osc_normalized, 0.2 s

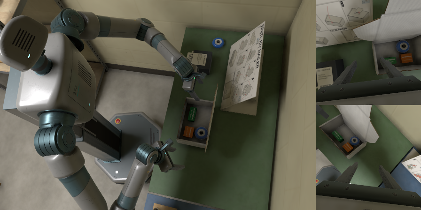R 449 -251 198, 37 7 -93, 39 -91 9, 82. L 578 118 127, 25 -7 -97, -27 -96 0, 90. Camera 573 -473 1483, -15 36 -92, 98 -3 -17

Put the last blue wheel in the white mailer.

[0.000, 0.000, 0.000, 0.000, 0.000, 0.000, -0.29, 0.136, 0.268, 0.000, 0.000, 0.000, 0.000, -0.41]
